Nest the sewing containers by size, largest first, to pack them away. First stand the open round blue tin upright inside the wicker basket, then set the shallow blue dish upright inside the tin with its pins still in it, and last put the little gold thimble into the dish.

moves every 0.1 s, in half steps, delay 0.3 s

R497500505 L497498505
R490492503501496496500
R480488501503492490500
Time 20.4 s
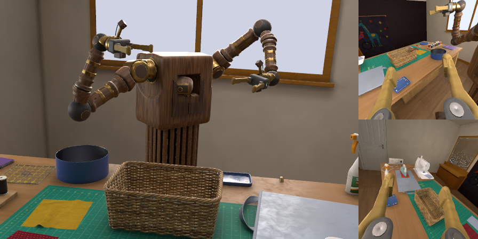C514 R464523572579508439438504421100e393589610 L567559626426507433433482572100e599497715

R467482499503484481500
R460476500505476475500
R458472502504470471500
R458470506502466469500
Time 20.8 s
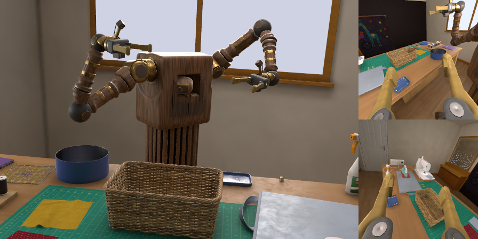C514 R462521571581505442442508419100e394590610 L567559626426507433433482572100e599497716

R463472509497464468500
R465476511495464468500
R469478512494464469500
R472480514494464469500
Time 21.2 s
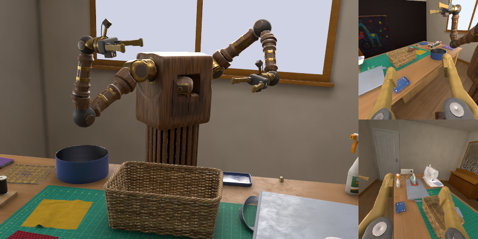C514 R456517572590491458460518410100e399596610 L567559626426507433433482572100e599497716

R472480516491462467500
R472482518491464467500
R472486516491464467500
R472490514493464467500
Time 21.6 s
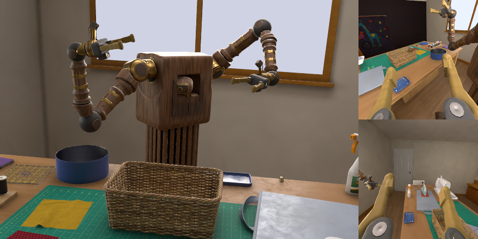C514 R451514573594473478483519403100e407600608 L567559626426507433433482572100e599497716

R469494512493464467500e559520486
R469496510495466466500
R467500511495466466500
R465502509497466464500
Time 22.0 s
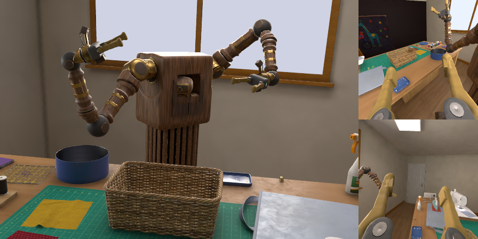C514 R447512575590457497504517401100e413603606 L567559626426507433433482572100e599497716

R465506507497466464500
R462510505499466464500
R462512503499466464500
R460514504499468464500e592502483
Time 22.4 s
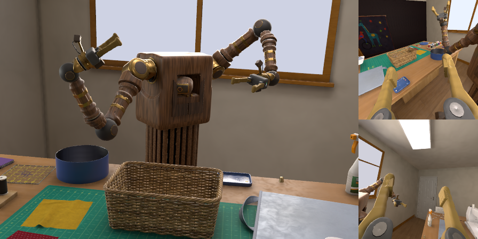C514 R442513576577438517529510405100e425607604 L567559626426507433433482572100e599497716

R462516501499468464500e606492479
R460516502499468464500e618482475
R462518501497466464500e620472475
R462520503495466464500e612468480
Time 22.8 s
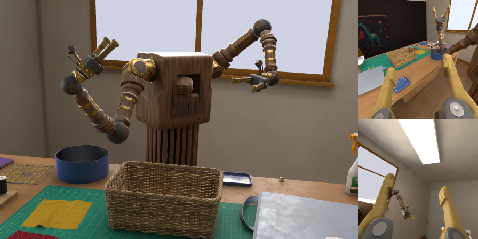C514 R436515576558424530548502412100e438608602 L567559626426507433433482572100e599497716

R464520503495466464500e607462483
R464520503495466464500e599460488
R464522503493468465500e597454488
R464524503491468465500e590452491
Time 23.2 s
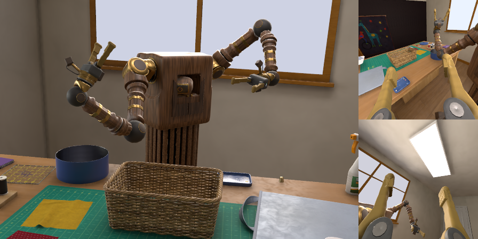C514 R430519576534415540563489423100e456604599 L567559626426507433433482572100e599497716

R464524505489468465500e588442492
R466524503489468465500e586434492
R466526503487468465500e578432493
R466530501485468466500e572428494
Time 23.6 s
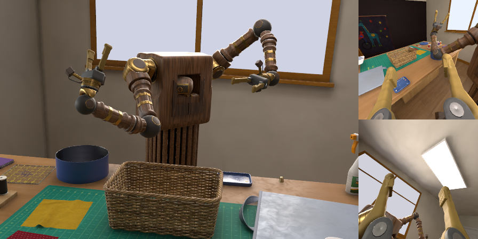C514 R424523576508413548572472437100e471597597 L567559626426507433433482572100e599497716

R466532501485468466500e566422495
R465534499483468466500e562416497
R467536497483470466500e554410496
R469540496481470464500e546408495
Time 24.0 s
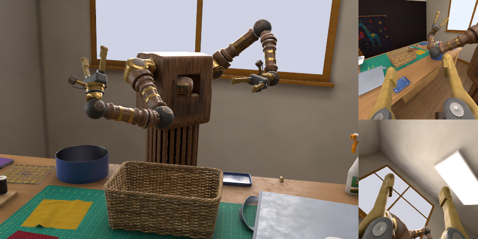C514 R419528576481418554575453454100e483585596 L567559626426507433433482572100e599497716

R473544494481472464500e538408497
R475546493479472465500e532408499
R479546491477472467500e524406501
R482548490477472467500e516408500
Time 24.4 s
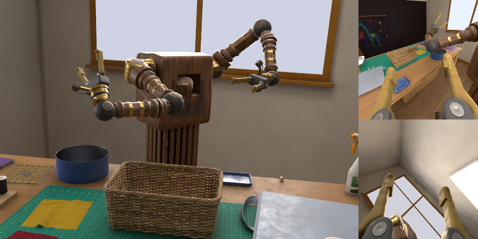C514 R414535575456430556570434473100e492570596 L567559626426507433433482572100e599497716

R486550490477474465500e510410503 Le506516469
R490550489475474465500e507412505
R494550489475476465500e499412504
R498550488473476467500e492418503
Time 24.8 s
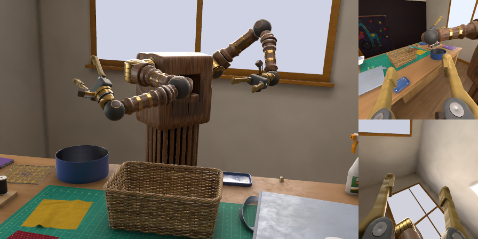C514 R411543573435447555559420492100e496553597 L567559626426507433433482572100e599497716

R500550488473476465500e489418506
R503550490473476465500e483418507
R503550492473478465500e477420507
R505552493473480465500e471424506
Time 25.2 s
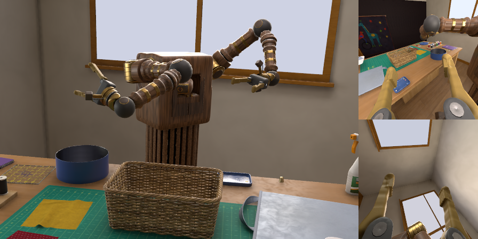C514 R411550571421466552544411510100e497541598 L567559626426507433433482572100e599497715

R507552493473480465500e464428505
R511554490471480466500e467434507
R513554492471480466500e475448510
R513554490473478464500e473454508
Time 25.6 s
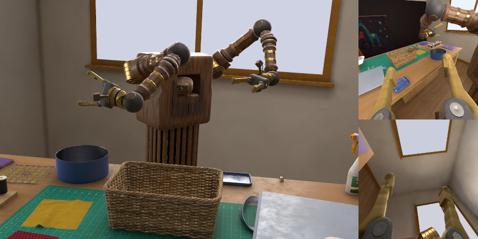C514 R412560569410494543521407531100e493521601 L567559626426507433433482572100e598497715

R515554490473478464500e475458510
R516554488473478464500
R516554486473480465500
R518556483473480465500
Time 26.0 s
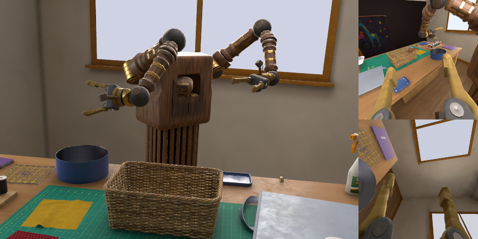C514 R415570567407518531498411546100e488509605 L567559626426507433433482572100e599497715

R518558481473478465500
R517560479473478465500
R513562478473478465500
R513566476473478465500
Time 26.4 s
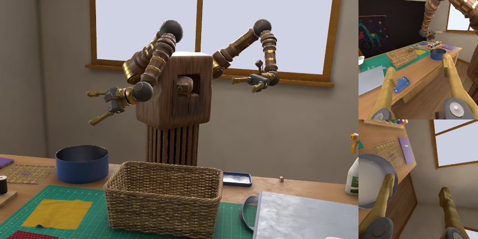C514 R418579563410541515475423558100e486503609 L567559626426507433433482572100e599497715

R513572476475478463500
R515576478475478463500
R519576479475478463500
R524576482475480463500
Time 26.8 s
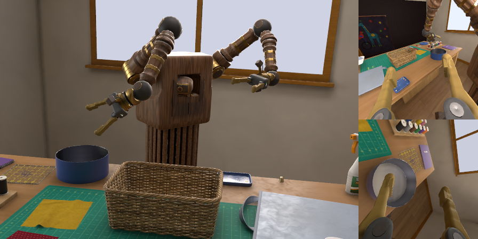C514 R420591559419559496453439564100e485501610 L567559626426507433433482572100e599497715

R526568484477482465500
R527560490479486469500
R525546492484490474500
R520536497487492480500
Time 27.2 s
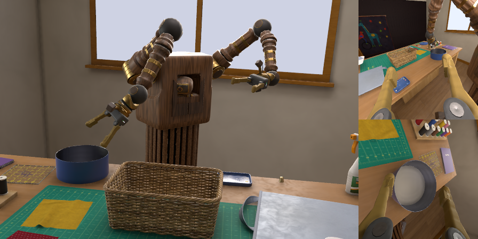C514 R424603555434572478435460565100e486504608 L567559626426507433433482572100e599497715

R512524500492494487500
hold
R500504502
hold
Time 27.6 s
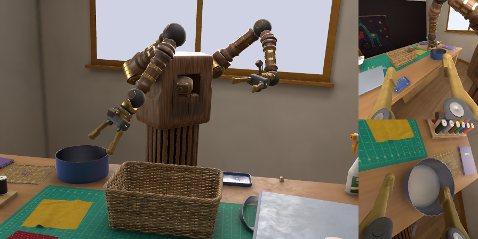C514 R428610554445578469428475564100e490508608 L567559626426507433433482572100e599497715

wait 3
R497500505
R495502507
hold
R495502505
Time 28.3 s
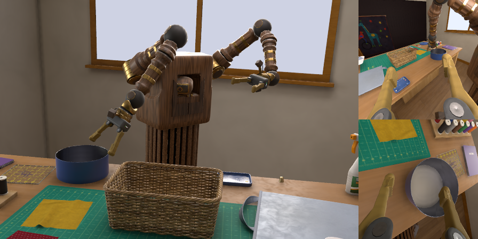C514 R429611554446578468427476564100e491509608 L567559626426507433433482572100e599497715

hold
hold
R494520499500500498460
R493540495500500500460
R493562495500500500460
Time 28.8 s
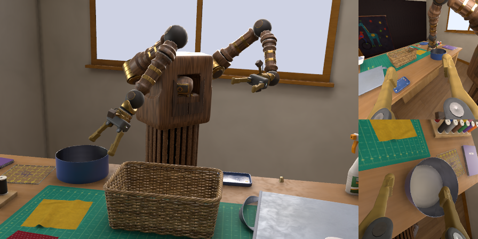C514 R428611554446578468427476564100e491509608 L567559626426507433433482572100e599497715

R493570497500500500460
R496564501500500500479
R496552503
R497532505
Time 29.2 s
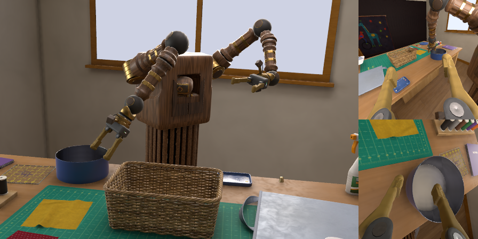C514 R428619553446578468427476564045e493518604 L567559626426507433433482572100e599497715

hold
hold
hold
R499500504500498500460
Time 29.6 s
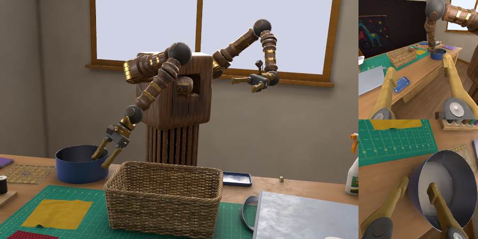C514 R428626553446578469427476564044e496525602 L567559626426507433433482572100e599497715

R499500504500498500460
R497500505500500500460
R497502505500500500471
hold
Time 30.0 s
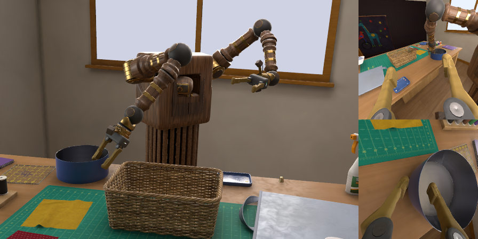C514 R428626553446578468427476564037e496525602 L567559626426507433433482572100e599497715

hold
R497494505
R499478504
R498454502502498502500
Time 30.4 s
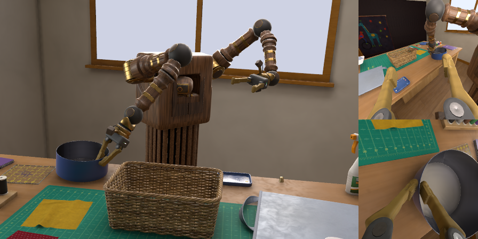C514 R428626553447578468427477564002e496526602 L567559626426507433433482572100e599497715

R508426497502492502500
R517402492502486502500
R526384484500478502500
R533376479500474502500
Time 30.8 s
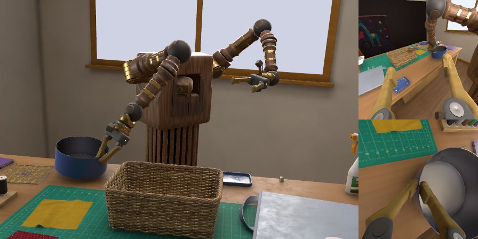C514 R428620552448579467426477563002e494519603 L567559626426507433433482572100e599497715

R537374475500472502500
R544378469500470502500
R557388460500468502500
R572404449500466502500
